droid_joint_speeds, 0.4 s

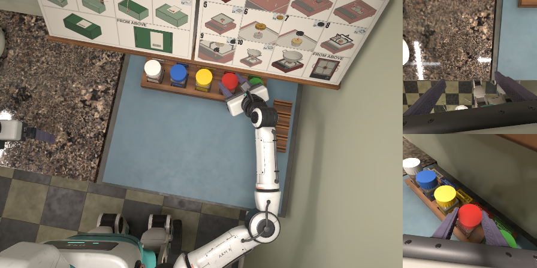R joints 90 62 -85 65 109 -53 -31, 677 -426 131, 64 33 -69, 46 -89 0, 57. L joints 116 34 -80 87 -68 114 -120, 440 175 279, 0 0 -100, 0 -100 0, 128. Torso joints 371. Base. Camera 332 -328 1158, 15 0 -99, 2 -100 1

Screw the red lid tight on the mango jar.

[0.24, 0.05, -0.36, 0.78, -1.56, 0.11, 2.50, 0.63, 0.00, 0.00, 0.00, 0.00, 0.00, 0.00, 0.00, 0.00, 0.000, 0.000, 0.000, 0.000]
